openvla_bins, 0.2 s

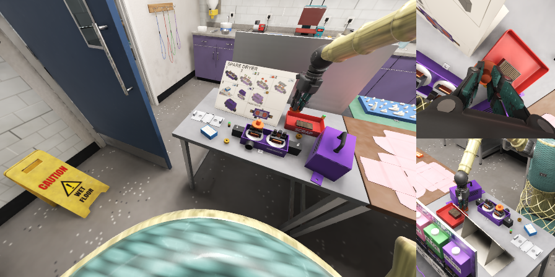R 474 -176 737, -1 70 71, 100 4 -3, 18. Base. Camera 1362, 0 -69 -73

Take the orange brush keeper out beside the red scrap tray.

151 116 155 128 125 123 19 128 128 128
